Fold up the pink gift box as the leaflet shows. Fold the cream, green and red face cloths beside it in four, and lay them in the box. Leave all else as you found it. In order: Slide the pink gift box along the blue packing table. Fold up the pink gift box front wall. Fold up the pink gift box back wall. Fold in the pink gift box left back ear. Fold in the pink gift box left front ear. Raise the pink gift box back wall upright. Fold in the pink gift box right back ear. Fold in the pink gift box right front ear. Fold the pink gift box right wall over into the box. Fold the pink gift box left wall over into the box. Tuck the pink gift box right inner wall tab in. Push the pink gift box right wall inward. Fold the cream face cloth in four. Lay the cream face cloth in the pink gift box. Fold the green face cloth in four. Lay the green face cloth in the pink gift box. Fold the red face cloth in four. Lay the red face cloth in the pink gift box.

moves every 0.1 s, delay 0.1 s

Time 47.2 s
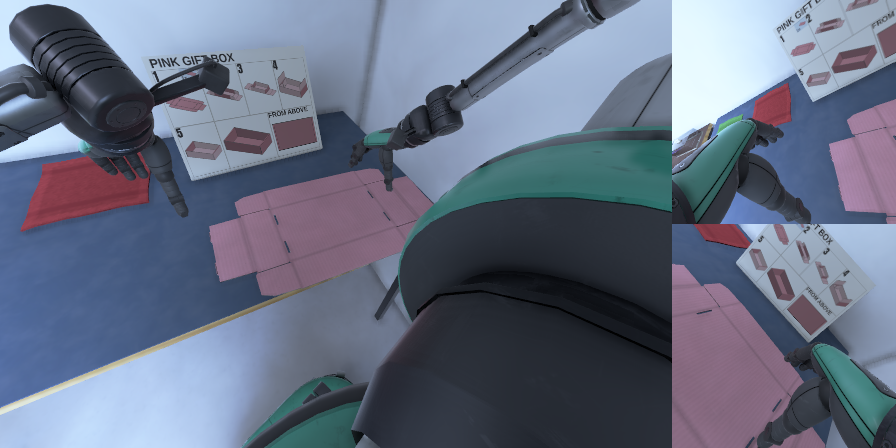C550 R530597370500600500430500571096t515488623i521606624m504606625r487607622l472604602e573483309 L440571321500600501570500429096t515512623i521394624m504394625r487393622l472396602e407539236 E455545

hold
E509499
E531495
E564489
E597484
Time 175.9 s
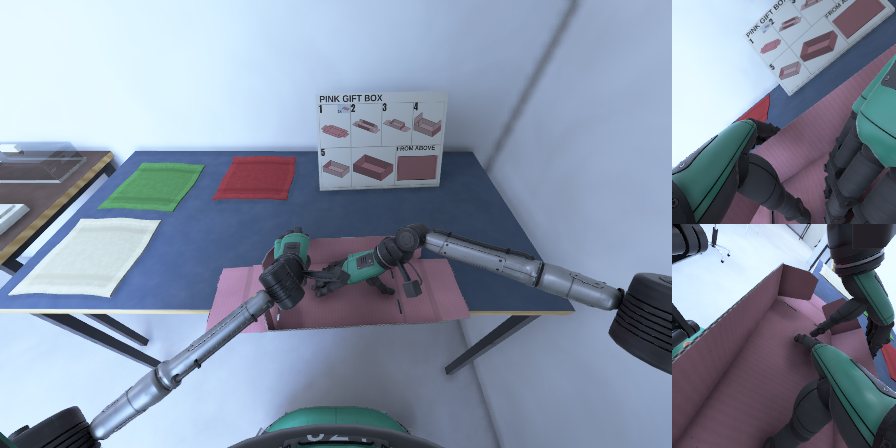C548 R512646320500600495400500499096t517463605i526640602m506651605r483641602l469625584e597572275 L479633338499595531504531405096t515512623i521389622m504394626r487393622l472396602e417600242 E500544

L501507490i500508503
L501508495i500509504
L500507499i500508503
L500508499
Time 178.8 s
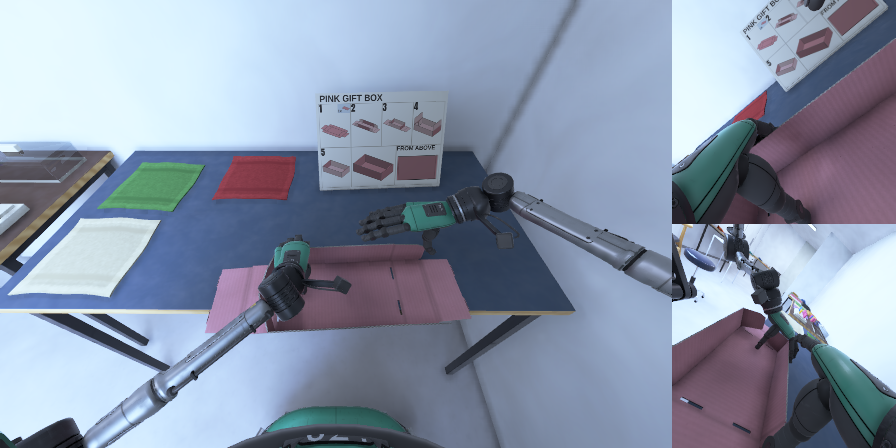C548 R536613335460591498409460496096t517463606i526640602m505646609r483641602l469625584e609565267 L480636335499596529504529404096t515512623i522395624m504394626r487393622l472396602e417600241 E500544

R507490512500500506500
hold
R500500501 Li499503501
Lt502500500i499504502
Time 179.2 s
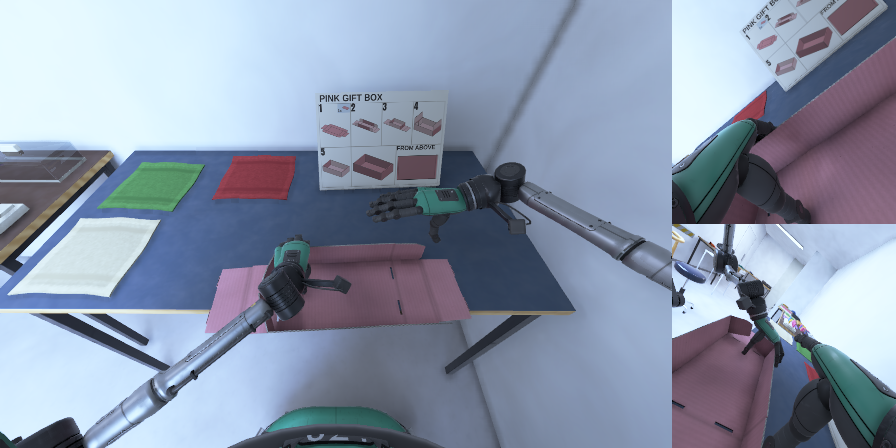C548 R538610339453588498412453496096t517463606i526640602m505646609r483641602l469625584e608564268 L480636335499596528504528404096t515512623i521395624m504394626r487393622l472396602e417600241 E500544

Li499505502
Lt502499500
Rt500502502i499496504m500498501 Li500505501
Rt500508508i498487512m500489507r501495504l500499501 Lt502498500
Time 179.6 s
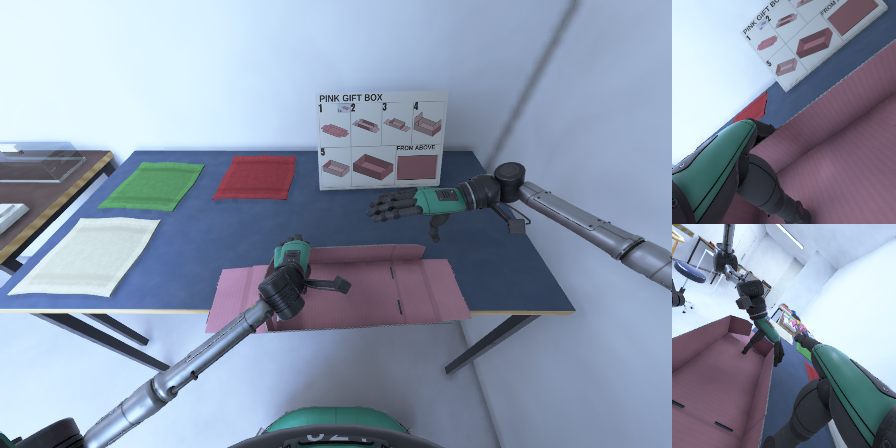C548 R538610340453588498412453496096t517464606i526639602m505646609r483641602l469625584e608564268 L480636335499596529504529404096t515513623i520397625m504394626r487393622l472396602e417600241 E500544

Rt500515513i497480515m499480512r502485511l501495506 Lt502497500
Rt497519513i496473517m499470513r503477515l502489512 Li501502501
Rt500516510m499472509r503475514l502486513 Lt503496501
Rt501510505i498487506m500482504r502482508l502485512 Lt504495502i500503501
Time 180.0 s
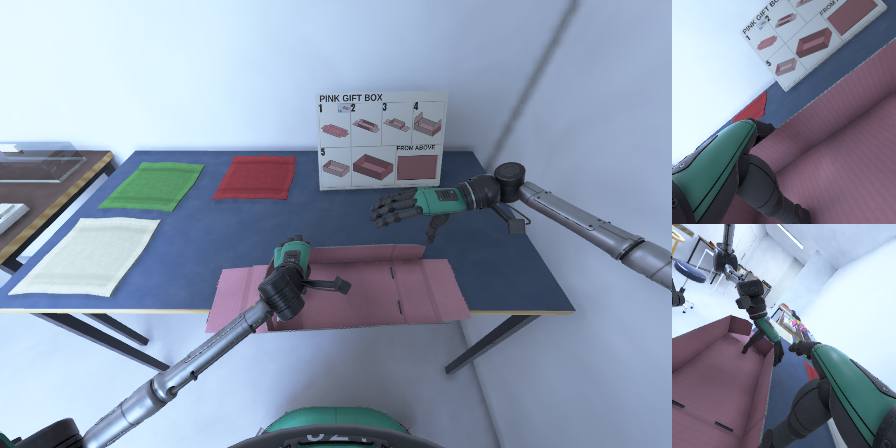C548 R538610340453588498412453496096t515481620i522615620m504619623r486622615l470617593e608564268 L480636335499596529504529404096t515512622i521398625m504394626r487393622l472396602e416600241 E500544

Rt500505502r501489504 Lt503495502i500505501
hold
Lt502496501
Li500503501
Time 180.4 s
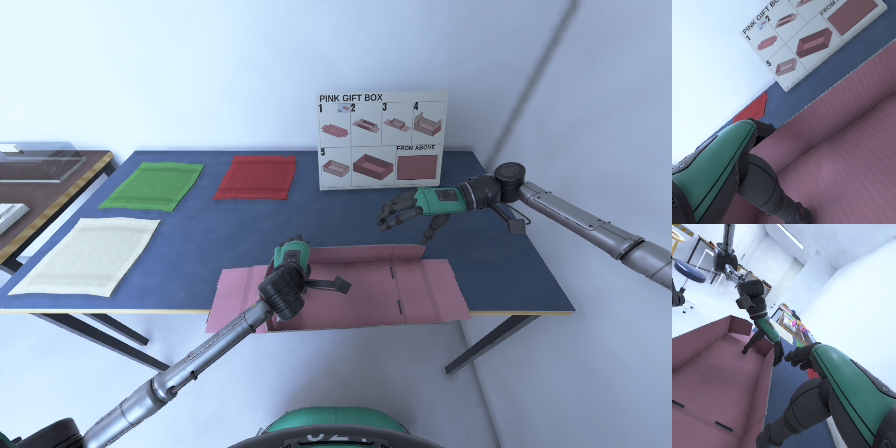C548 R538610340453588498412453496096t515488623i521606624m504607625r487607621l472605602e608564268 L480636335499596528504528404096t516511623i521401626m504394626r487393622l472396602e416600241 E500544

Lt502497500
Li500504501
Li500504501
Lt501497501
hold
Li499503501
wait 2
R502502512500500505500 Lt500497501
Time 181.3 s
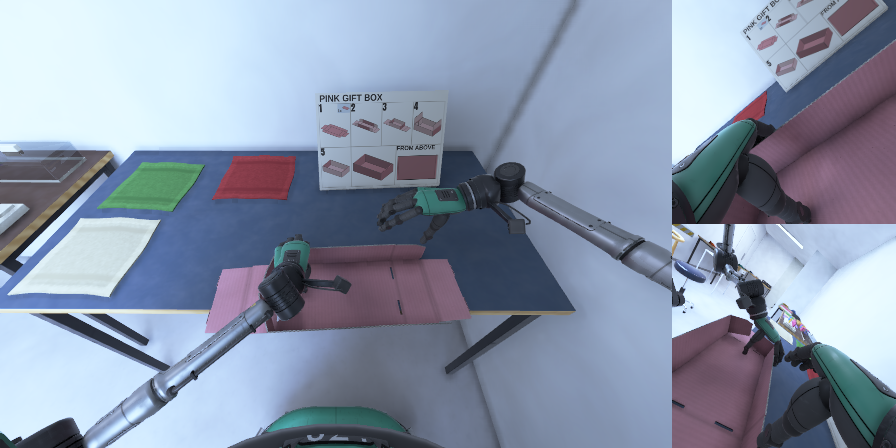C548 R538610340453588498412453496096t515488623i521606624m504607625r487607621l472605602e608564268 L480636335499596529504529404096t516510623i520400626m504394626r487393622l472396602e417600241 E500544

R504504524499499510500
R503504524499499510500 Lt500498500
R500502513 Li501503501
Li501503500
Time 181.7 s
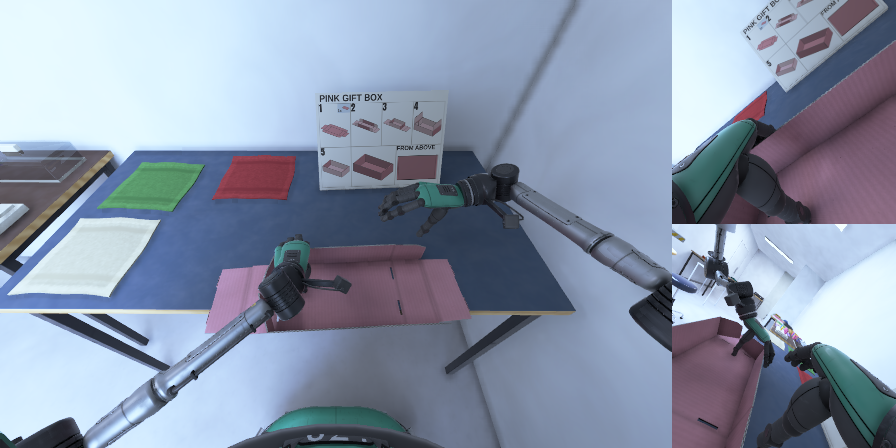C548 R539611347443582497418443496096t515488623i521606624m504607625r487607621l472605602e600568274 L480636335499596529504529404096t516510623i520400626m504394626r487393622l472396602e417600240 E500544

Li501503500
R500500500500500500500 L500500500500500500500t499498500i500502500
hold
Lt499501501i500501501
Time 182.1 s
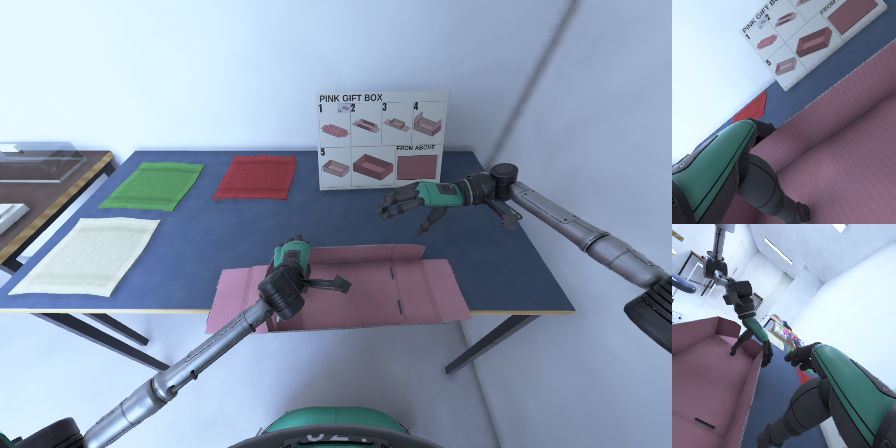C548 R539611348443582497418443496096t515488623i521606624m504607625r487607621l472605602e600568274 L480635335499596528504528404095t516508623i521401626m504394626r487393622l472396602e417600241 E500544

Lt500503501i500498500
Lt500503500i500497500
Lt500503499i500495498
Li500496498
